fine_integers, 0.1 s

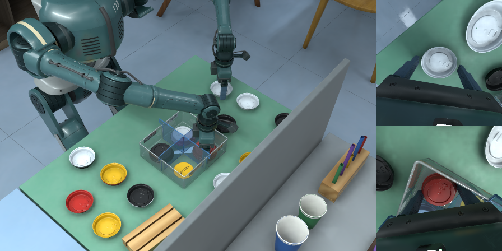R 528 40 799, 0 0 -100, 65 -76 0, 82. L 386 312 803, 1 0 -100, 70 -71 0, 95. Base. Camera 1116 -802 2072, -41 52 -75, 76 65 3
52756,4030,79913,-29470,-10827,-87,8249,38595,31242,80305,-29067,-11907,-90,9548,0,0,0

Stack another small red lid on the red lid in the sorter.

52762,4038,79813,-29521,-10846,20,9749,38617,31235,80332,-29071,-11908,-90,8148,-10,4,1
